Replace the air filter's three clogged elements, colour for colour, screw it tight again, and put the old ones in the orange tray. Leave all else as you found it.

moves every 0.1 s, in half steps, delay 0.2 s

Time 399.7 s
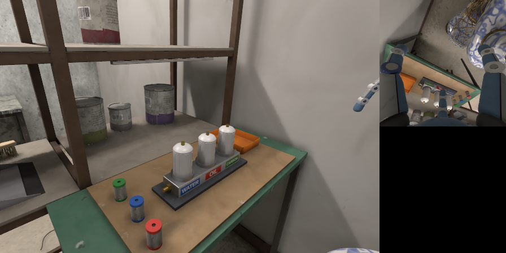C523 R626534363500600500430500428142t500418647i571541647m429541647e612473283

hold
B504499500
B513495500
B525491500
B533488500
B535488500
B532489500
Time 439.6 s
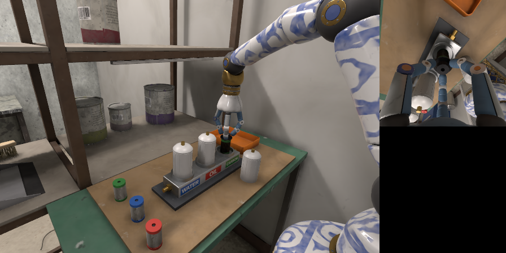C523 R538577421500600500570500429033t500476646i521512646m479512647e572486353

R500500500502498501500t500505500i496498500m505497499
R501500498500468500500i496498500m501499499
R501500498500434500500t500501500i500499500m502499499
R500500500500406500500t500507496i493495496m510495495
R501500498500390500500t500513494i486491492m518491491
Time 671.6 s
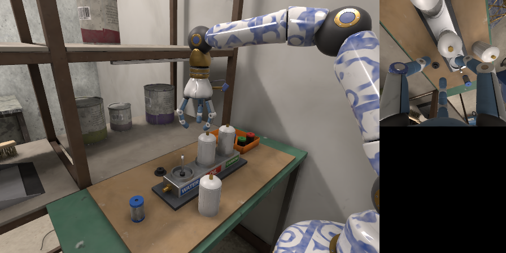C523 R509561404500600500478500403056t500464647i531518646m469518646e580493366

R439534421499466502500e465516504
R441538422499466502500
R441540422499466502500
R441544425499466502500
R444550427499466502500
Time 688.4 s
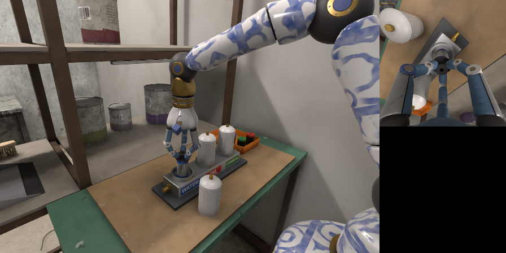C523 R498577383500600500428500569020t500481646i515507646m485509646e566487350

R502504501500610500500e494498488
R502504501500610500500
R503504500498610499500
R501504498498610499500
R501504498500610500500
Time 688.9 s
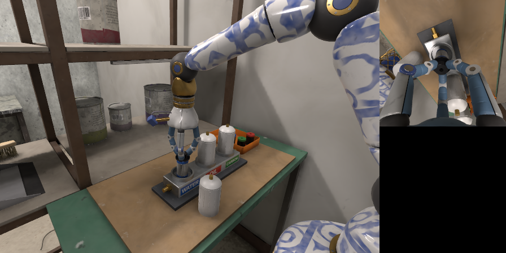C523 R498577384500600500521500598020t500480646i514507646m485508646e563486346

R501504498501608498500
R501504498501608498500
R501504498500598500500m514487490
R500504497500582500500
R498504499500550500500
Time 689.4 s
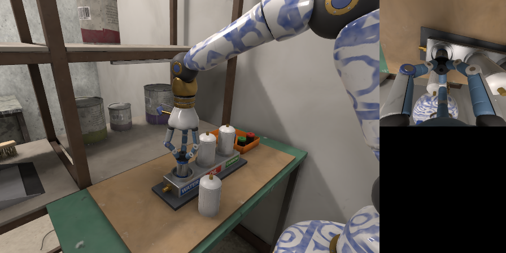C523 R498577384500600500590500543020t500480646i514507646m485509646e561485341

hold
hold
hold
R500500500500500500500
hold
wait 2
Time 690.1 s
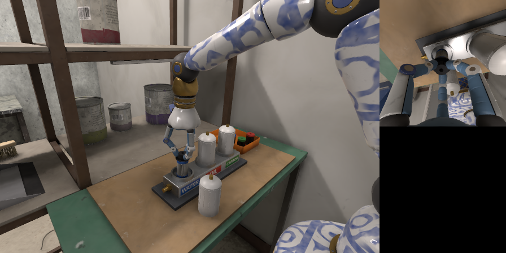C523 R499577383500600500600500494020t500480646i514507646m485508646e560485339

R497502500500496500500t500510496i489493494m509492495
R498504499498492499500t500502499i498499499m502499499
R498502499498482499500t500499500i501500500m499500500
R498502499500466500500t500498500i501500500m499501500
R497502498500434500500t500498500i502500500m499501500
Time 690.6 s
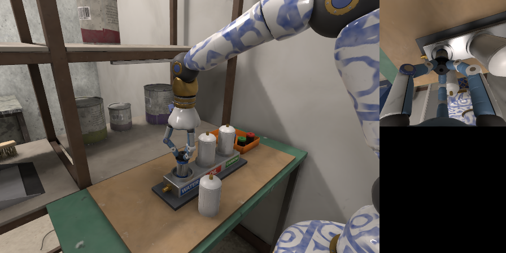C523 R499577383500600500600500497020t500480646i514508646m484509646e560485339

R497500498500404500500t500497500i503500500m498501500
R496500499500392500500
R498498499500388500500t500499500
R500498500499388502500t500501500
R500500500499390502500
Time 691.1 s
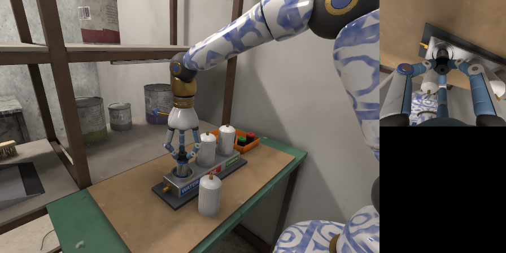C523 R498577383501600500574499567028t500476646i518509646m481510646e561485341

R500500500500390500500
R500500500500388500500i502502500m499501500
R500500500499390502500t500499500e516504522
R500500500499390502500m499501500
R502498501500390500500i502502501m499501501
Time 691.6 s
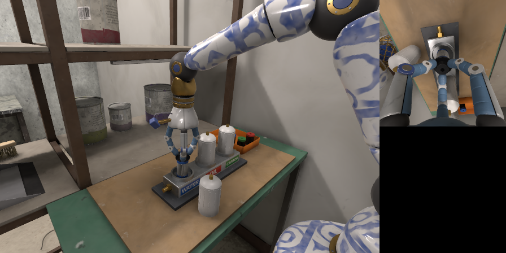C523 R498577383500600500480500598028t500477646i519510646m481511646e563486345

R500498500502388501500t500499501
R500500500499390502500
R500500500500390500500m499501500
R500500500500390500500e514508525
R500500500500388500500
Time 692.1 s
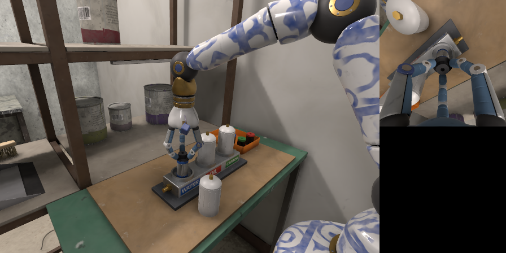C523 R498577383500600500409500542032t500476647i521512647m479512647e567487351

R502500501499390502500
R500500500500390503500
R500500500502390501500
R500500500500390500500
R500500500500390500500e515518531
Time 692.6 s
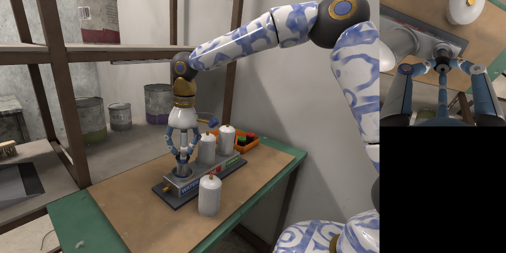C523 R498577383500600500423500436033t500476647i521512647m479512647e570489357

R500500500502390501500
R500500500502396501500
R501500498500408500500
R500500500500444500500
hold
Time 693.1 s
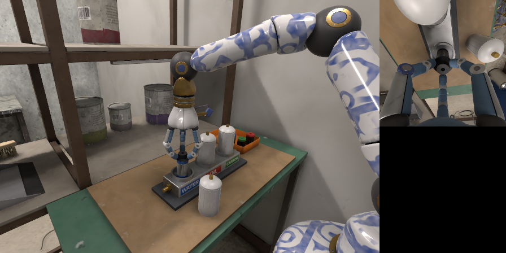C523 R498577383500600500512500401033t500476647i521512647m478512647e574493364

hold
hold
R501498498500492500500t500504500i497499500m503498500
R501498498500486500500t500506500i495498500m504497500
R500500500499490502500i495497500m504497500
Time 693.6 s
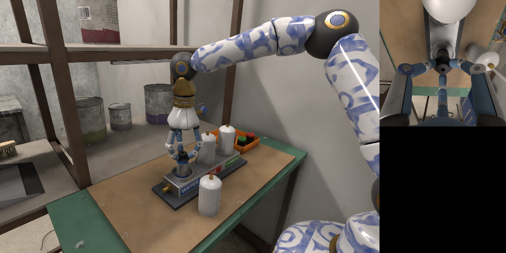C523 R498577383500600500529500404033t500476647i521512647m478512647e574495366

R500500500499502502500t500506500i495497500m505497500
R500500500500534500500t500500499i499499500m505498500
R500500500500566500500t500505498i494496497m505498498
R500500500498590499500t500511495i486493493m511493494e491488481
R500500500498602499500t500517492i479490488m517488488
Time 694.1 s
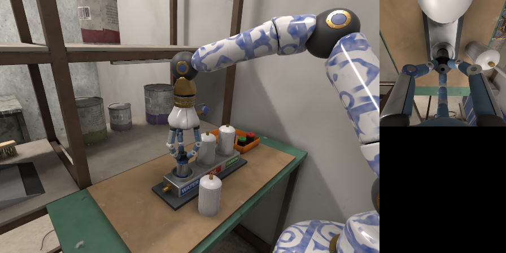C523 R498577383500600500518500402023t500480647i518510647m484510647e575494365

R500500500500608497500t500517492i479490488m517487488
R500500500501612498500
R500498500500612500500
R500498500500610500500
R500500500498610499500m516486489
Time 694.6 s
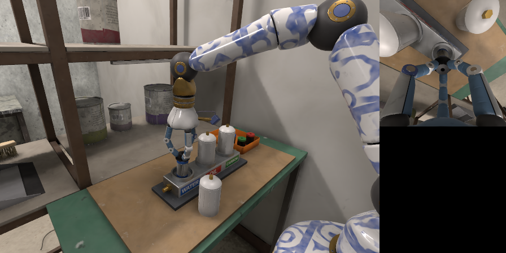C523 R498577383500600500429500429020t500482646i516509646m485510646e571490359

R500500500498610499500e490492483
R500498500500610500500
R500500500500610500500
R500500500500610500500
R500500500500608500500
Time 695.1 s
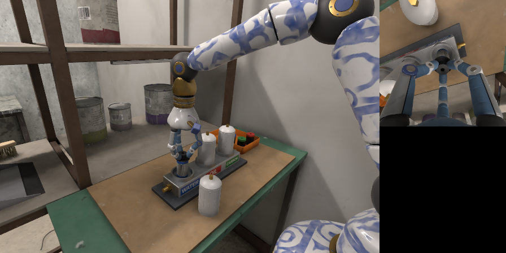C523 R498577383500600500403500524020t500482646i515509646m485510646e568487352

R500500500498610499500
R500500500498610499500
R500500500501610498500e492498487
R500500500501610498500
R500500500500610500500
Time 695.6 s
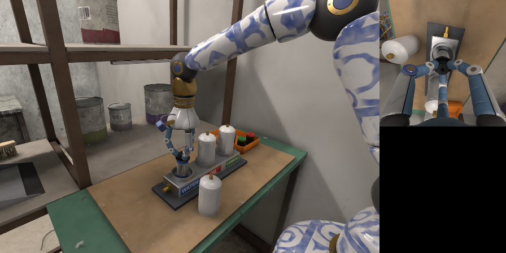C523 R498577383500600500470500596020t500482646i515509646m485509646e564486347

R500500500500610500500
R500500500500608500500
R500500500500610500500i482489489m516486489
R500500500500610500500
R500500500501608498500
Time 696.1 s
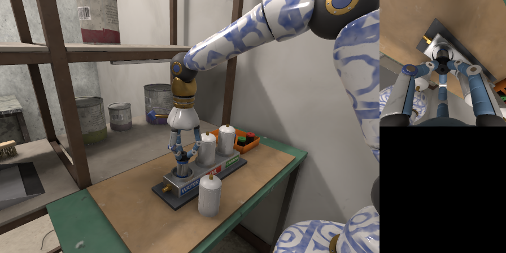C523 R498577383500600500566500575020t500482646i515510646m485509646e562485343

R500500500501596498500
R500500500500582500500
R500500500500548500500
hold
R500500500500502500500t500514493i485490491m513487491
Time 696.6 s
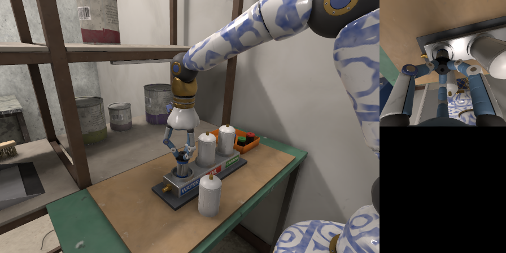C523 R498578383500600500600500502020t500482646i515509646m484509646e559485339

Rt500511494i488492493m510488493
Rt500509496i491494495m508492495
R498500499500496500500t500503499i497498499m503497499
R498500499500492500500t500500501i500501500m500501500
R500500500500484500500t500499500i501500500m499501500
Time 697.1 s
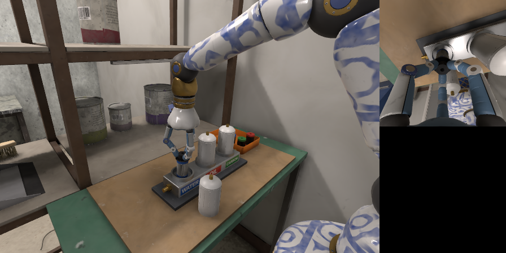C523 R498578383500600500600500495021t500482646i515510646m484509646e559485338

R500500500500468500500t500498500i501500500m499501500
R500500500500436500500t500498499i502500499m499501499
R500500500500406500500t500496499i504501499m497502499e511502518
R500498500500392500500m497502500
R500498500500390500500t500498500i502501500
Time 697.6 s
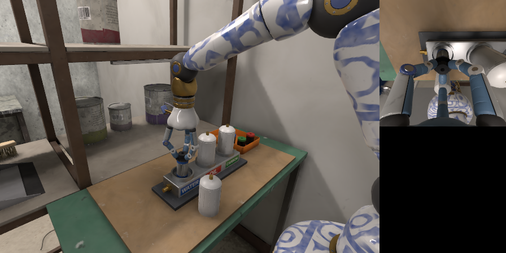C523 R498577383500600500595500532026t500479647i517511646m482510646e559485339

R500500500500388500500t500499501i501501501
R500500500500390500500i501500501
R502500501499390502500
R500500500499390502500
R500500500500390500500
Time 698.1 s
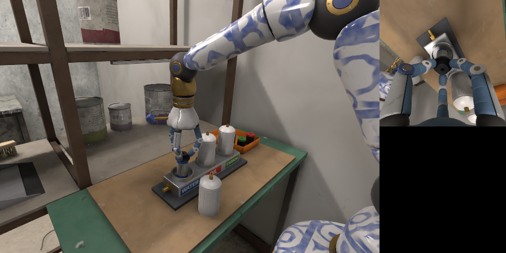C523 R498577383500600500521500598032t500476647i521512646m480512646e562485344

R500498500500392500500e515504521
R500498500500390500500
R500500500499390502500
R500500500499388502500
R502500501502390501500
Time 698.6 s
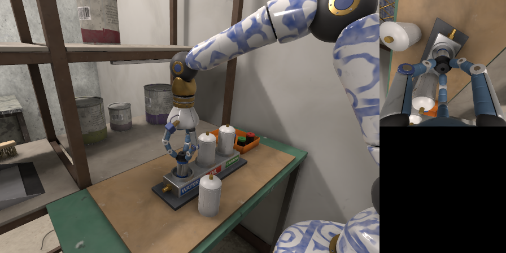C523 R498577383500600500427500568032t500476647i521512647m479512646e566486349

R500500500502390501500
R500500500500390500500
R500498500500390500500e514512528
R500498500500390500500
R500500500500390500500
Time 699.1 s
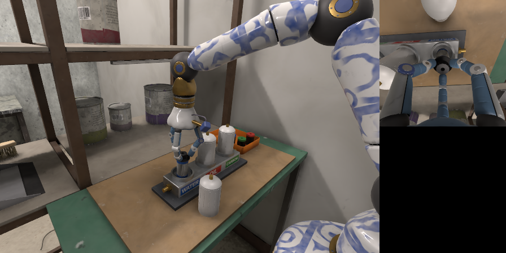C523 R498577383500600500404500472032t500476647i521512647m479512646e569488354

R500500500500390500500
R501500498499388502500
R501500498500390503500
R500500500502396501500e515518531
R500500500500408500500
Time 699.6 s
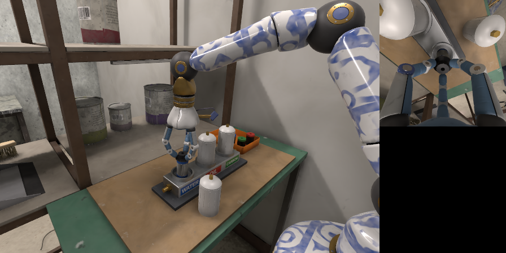C523 R498577383500600500475500403032t500476647i521512647m479512646e572491361

R500500500500444500500
R500500500
hold
hold
R500500500500494500500t500506500i496497500m503498501
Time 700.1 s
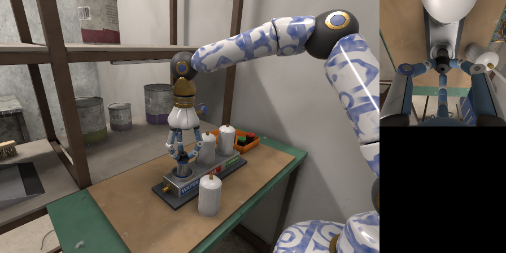C523 R498577383500600500529500404032t500476647i521512647m479512646e575495366

R500500500500488500500
R502500501500490500500t500506499i496497500m504498500
R500498500500502500500t500501500i495498500m505497500
R501500498500532500500t500504498i496498498m505497498
R501500498500566500500t500511495i489494494m512493494
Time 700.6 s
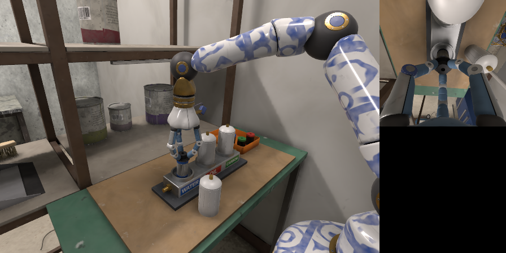C523 R498577383500600500534500406024t500481647i517510647m482510647e575495367

R500500500500590500500t500517492i482490489m517489489
R500498500500604500500t500518491i480490488m519488488
R500498500498608499500i480491489
R498498499498608499500t500516492i480492489m517487489
R498498499500610500500e489488477
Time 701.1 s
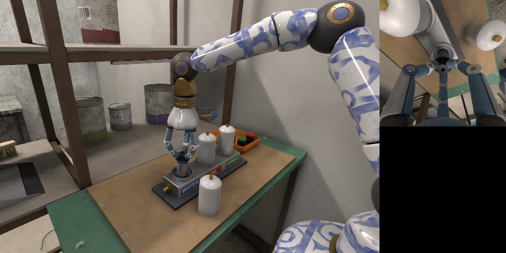C523 R498578383500600500463500407020t500483646i516507646m485510646e573491361

R498498499500610500500
R498498499500610500500
R498498499500610500500
R499498502498610499500
R499498502498610499500i480493489m516486489
